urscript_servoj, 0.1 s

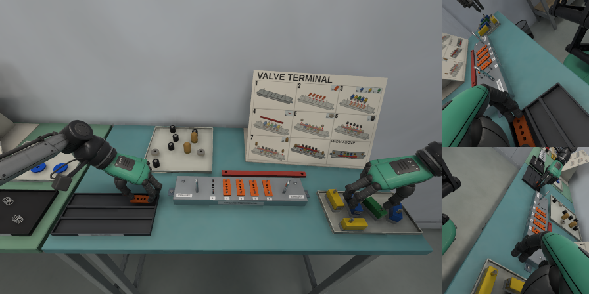R joints 43 71 -30 119 106 -78 -47, 393 -214 112, 0 -1 -100, 8 100 -1, 68, tips 15 5 124, 24 89 126, 6 89 125, -10 40 66, -21 39 60. L joints 109 74 -118 87 134 -70 -93, 453 354 36, 1 -1 -100, 2 100 -1, 39, tips 15 -19 124, 23 -72 125, 6 -75 125, -10 -40 59, -21 -40 53. Torso joints 243. Base. Camera 121 160 535, 73 -3 -68, -1 -100 4
servoj([0.7420, 1.2441, -0.5248, 2.0789, 1.8548, -1.3563, -0.8199]) # right
rq_move(73) # right
set_thumb([0.015, 0.005, 0.124]) # right
set_index([0.024, 0.089, 0.126]) # right
set_middle([0.006, 0.089, 0.125]) # right
set_ring([-0.010, 0.040, 0.066]) # right
set_little([-0.021, 0.039, 0.060]) # right
servoj([1.9048, 1.2896, -2.0585, 1.5178, 2.3366, -1.2292, -1.6151]) # left
rq_move(150) # left
set_thumb([0.015, -0.019, 0.124]) # left
set_index([0.023, -0.072, 0.125]) # left
set_middle([0.006, -0.075, 0.125]) # left
set_ring([-0.010, -0.040, 0.059]) # left
set_little([-0.021, -0.040, 0.053]) # left
set_torso([0.243])
set_base([0.000, 0.000, 0.0000])

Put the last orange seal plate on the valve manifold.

servoj([0.7398, 1.2428, -0.5265, 2.0746, 1.8539, -1.3556, -0.8242]) # right
set_thumb([0.015, 0.006, 0.124]) # right
set_index([0.024, 0.089, 0.125]) # right
set_middle([0.006, 0.088, 0.125]) # right
set_ring([-0.010, 0.041, 0.066]) # right
servoj([1.9655, 1.1385, -2.0584, 1.4614, 2.3802, -1.4090, -1.7487]) # left
rq_move(189) # left
set_thumb([0.016, -0.028, 0.123]) # left
set_index([0.023, -0.069, 0.125]) # left
set_middle([0.006, -0.070, 0.124]) # left
set_ring([-0.010, -0.041, 0.057]) # left
set_little([-0.021, -0.041, 0.051]) # left
set_torso([0.244])
set_base([0.000, 0.000, -0.0001])
